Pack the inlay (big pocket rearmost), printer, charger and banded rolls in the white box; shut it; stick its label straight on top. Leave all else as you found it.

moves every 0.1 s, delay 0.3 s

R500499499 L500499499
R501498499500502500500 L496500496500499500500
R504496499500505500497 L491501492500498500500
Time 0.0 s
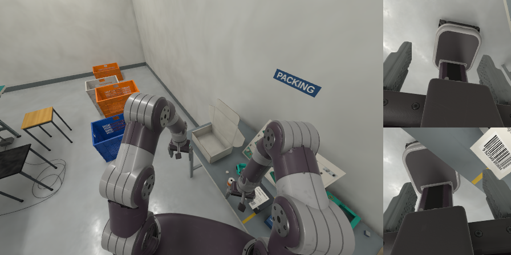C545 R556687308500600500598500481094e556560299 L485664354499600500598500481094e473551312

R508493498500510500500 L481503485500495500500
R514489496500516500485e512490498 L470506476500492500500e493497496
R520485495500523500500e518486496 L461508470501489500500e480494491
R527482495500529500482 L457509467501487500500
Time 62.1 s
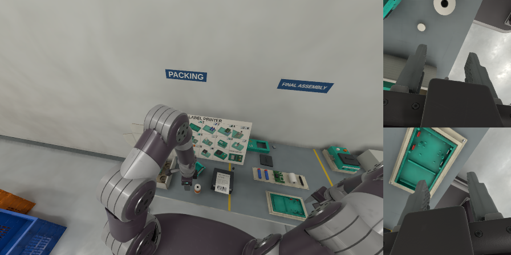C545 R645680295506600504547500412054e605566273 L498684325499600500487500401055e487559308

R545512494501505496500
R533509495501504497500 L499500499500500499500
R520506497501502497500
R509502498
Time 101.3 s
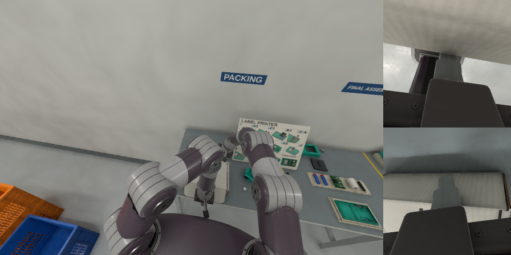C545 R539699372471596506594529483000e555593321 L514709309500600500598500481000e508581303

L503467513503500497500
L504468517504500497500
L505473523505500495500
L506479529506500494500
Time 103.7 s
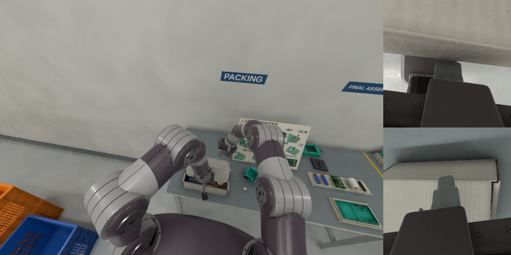C545 R542681368471596506594529483000e557574313 L518687327515598516597489480000e491566298

R496494462
R495504471 L500502500
R496511479 L500504499
R497515485 L499506497
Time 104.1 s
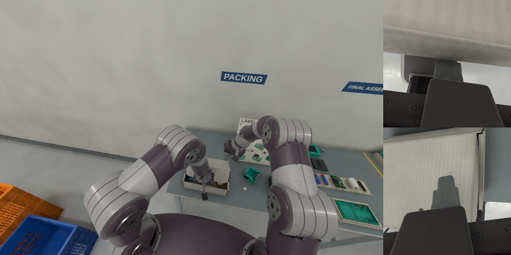C545 R545670352471596507594529483000e557561302 L518687327515598517597489480000e491566298

R497519485 L500505497
R497521486 L500501498
R497522488 L500498496500500500500
R497526489 L497489487496500503500
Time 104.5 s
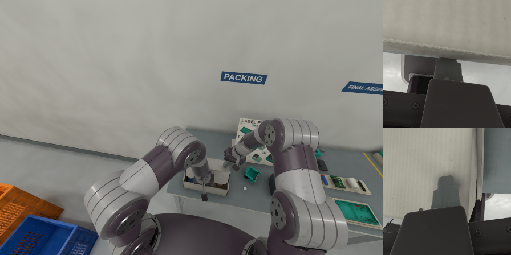C545 R543674344471596506594529483000e557562301 L518689326514598516597489480000e491569298

R498524492 L491483476492500506500
R498523494500500501500 L484478476491500508500
R499519496 L480475482492500508500
R499514497 L482479488494500506500
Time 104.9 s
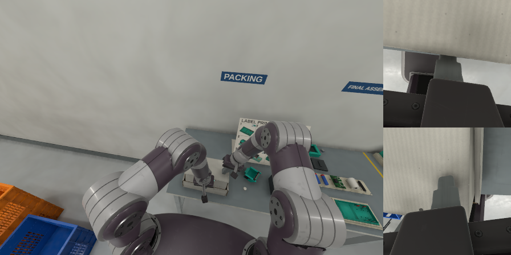C545 R543684339471596505594529482000e557568304 L517687322511599512598491481000e492564297

R499509498 L487486492495500504500
R499505499 L493493495
hold
L499499499
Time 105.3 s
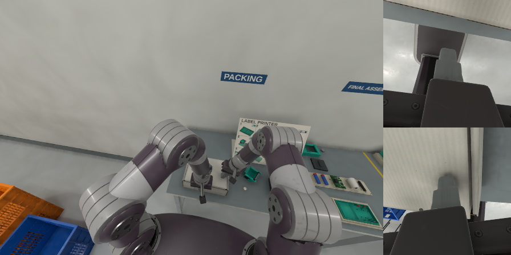C545 R542691338471595505594530483000e558573306 L509678316502600502598499482000e488557294

hold
hold
R500501499
R500502499
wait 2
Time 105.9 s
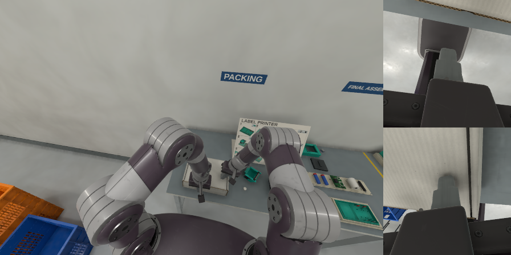C545 R542692338471596505594530483000e558573306 L509677315501600501598499481000e488556294

R500493499 L499492499
R500483499500500499500 L496486500500499500500
R503471500502499498500 L482488504500493501500
R506467500504497495510 L466494508500487501500
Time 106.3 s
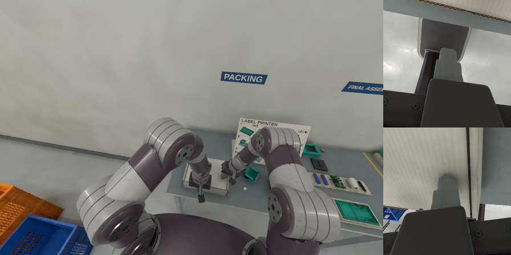C545 R542692338471595505594530483000e558573306 L509677315501600501598499481000e487556293

R511476503509493488507 L453499512500481500500
R515488505513490482508 L446502514500478500500
R519495507516487479500 L443504515500476501500
R521497507517486479508 L444504515500475501500e476497524
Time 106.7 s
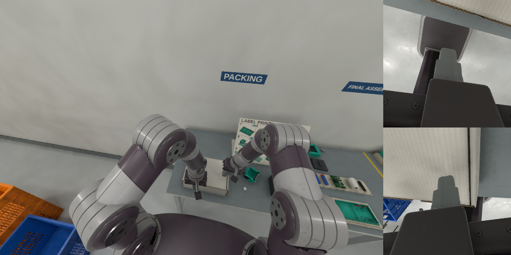C545 R545681339479597511597523489008e556563300 L496673319501600501600499498000e479552294

R521497507517485483500 L448504513500476501500
R521496506516483487500 L452503512500477502500
R520496503515483488508 L458503509500480502500
R520496503514485488500 L464502507501484501500
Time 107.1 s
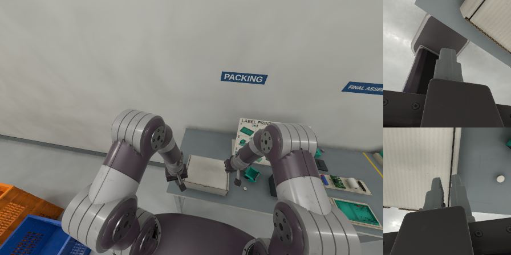C545 R553680342499596529600498508014e553563292 L477676324501600500596499529000e468553302

R520497503512486487507e503519472 L469502507501487501500
R521498504512486485500e505509490 L475501507500489501500
R522497506514484482507e507500506 L481501506500492501500e493502501
R525496507514483479500 L488501503500495501500e494501504
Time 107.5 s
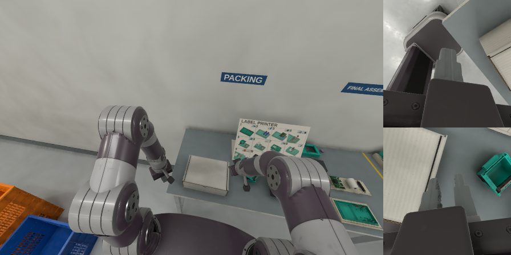C545 R561678345506587550593478529029e555573275 L460677329501600500585499553000e458554305

R525496506514484477500
R525495505514486475500 L499499499
R525495504513488474500
R524495503511490473500
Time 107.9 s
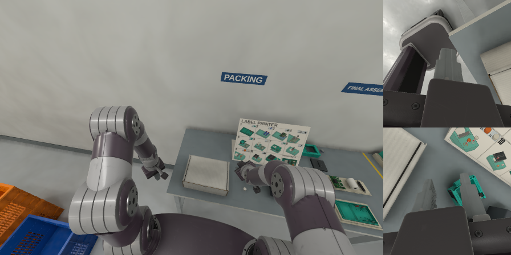C545 R570677348512573568574448542036e558575276 L453678331500600500579500562000e455555306

R524495504510491472500
R522496503509493473500
R519496502507495477500
R514497501505497483500
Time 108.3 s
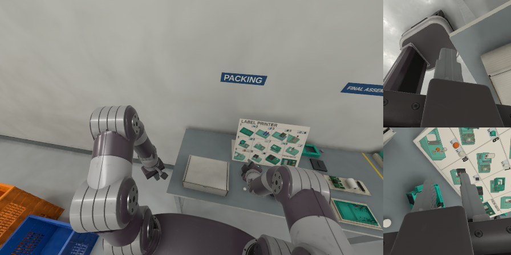C545 R579675351522552582541418541036e561581280 L453678331500600500579500562000e455555306

R509498500503499489500
R504498499502500494500
R501499499501500497500
hold
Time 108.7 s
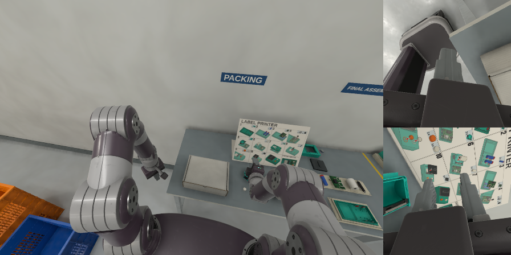C545 R586673352529536589512407534036e564586283 L453678331500600500579500562000e455555306

hold
hold
B498497500
B492490500
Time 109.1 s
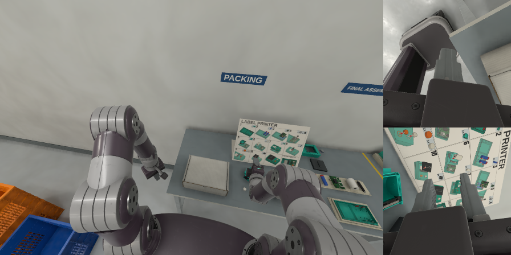C545 R587673352530534589508406533036e564587284 L453678331500600500579500562000e455555306

L500499498 B483481501
R503498496 B474472501
B468463501
B463457501
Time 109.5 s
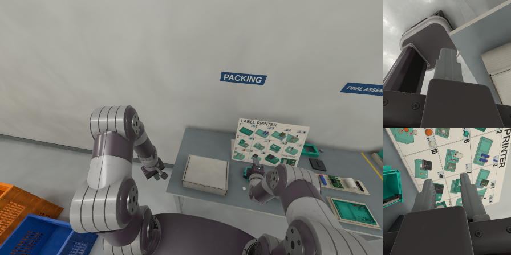C545 R588673351531534589508406534036e566587281 L454679330500600500579500562000e457555304

B459453501
B457451501
B457451501
B459453501
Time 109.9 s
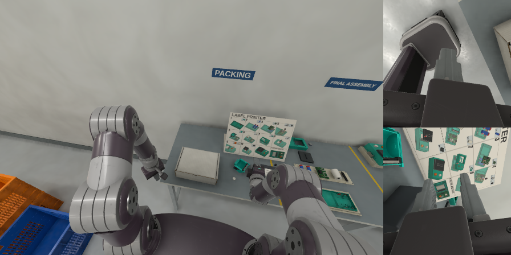C545 R587673352530534589508406533036e564587283 L453678330500600500579500562000e455555306

B462457501
B467463501
B474471501
B483480500
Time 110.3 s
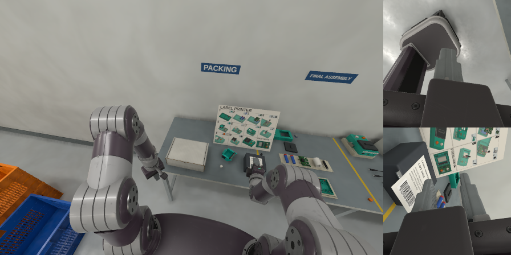C545 R587673353530534589508406533036e564587284 L453678331500600500579500562000e455555307

B491489500
hold
hold
hold
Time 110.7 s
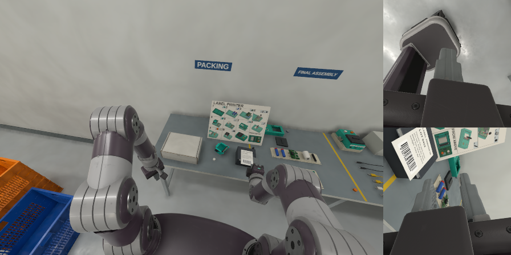C545 R587673353530534589508406533036e563587285 L452678331500600500579500562000e454555308

hold
hold
R500506497500499500500 Le500503494
R499515497500498501500e507514510
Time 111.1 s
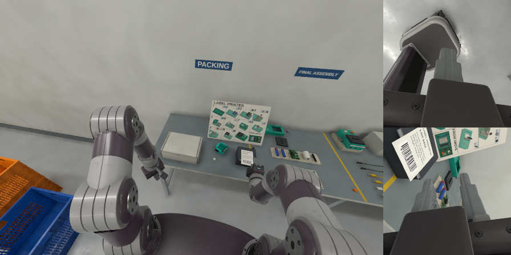C545 R587673352530534589508406533036e565587283 L453678331500600500579500562000e456555306

R499527496501497502500e515522521
R499535496501496502500e518530523 Le500500500
R499533496500496501500e515530516 Le500501501
R499521496501497501500e512520512
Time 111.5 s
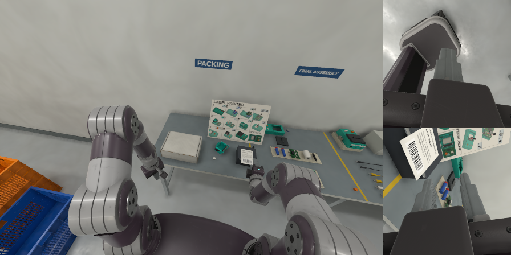C545 R587677352528534590508406533036e568590288 L453676331500600500579500562000e456554305

R499509496
hold
R500499499
hold
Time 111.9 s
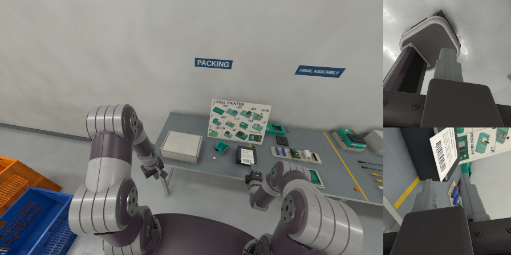C545 R586687350523534591509406533036e572598293 L453675331500600500579500562000e455553304

hold
hold
R498502506
R497506513499500500500
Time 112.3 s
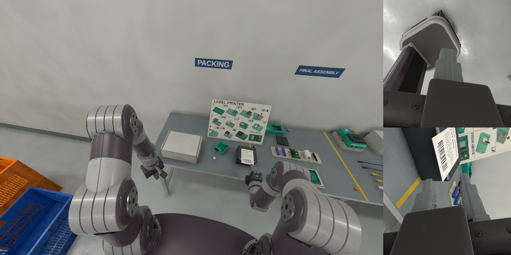C545 R587687350523534591509406533036e572599293 L453675331500600500579500562000e455553304

R497508521
R498509524
R500506521
R502502515
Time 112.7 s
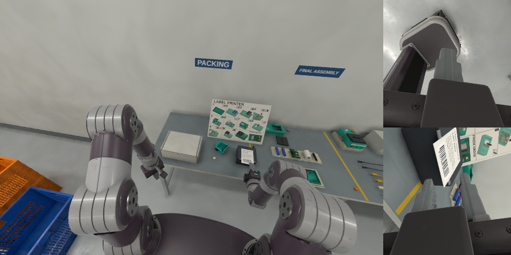C545 R586689356523535591509406533036e571601296 L453675331500600500579500562000e455553305

R502499508
R501498502500500500464
hold
hold
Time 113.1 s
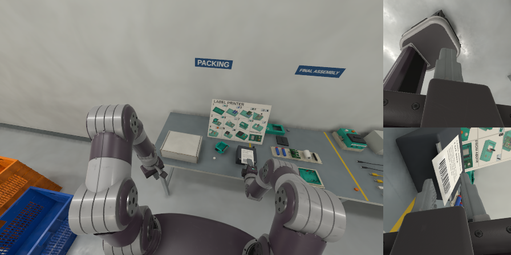C545 R586691363523534591509406533036e570603298 L453675331500600500579500562000e455553304

hold
hold
hold
R499492496
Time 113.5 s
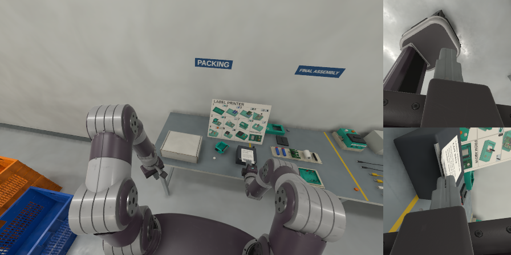C545 R586691363523535591509406534000e570603299 L453675331500600500579500562000e455553304

R498485493
R497479488
R497471488
R496465485
